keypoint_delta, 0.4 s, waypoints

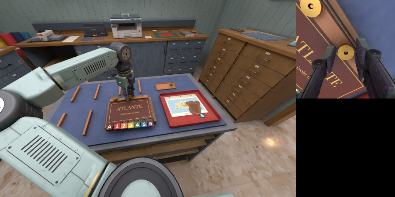R -113 398 423, 0 100 0, 43 0 90, 33. Base. Camera 1350, 0 71 71, 100 0 0

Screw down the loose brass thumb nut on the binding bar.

R500500500515500514485500486 B500500500
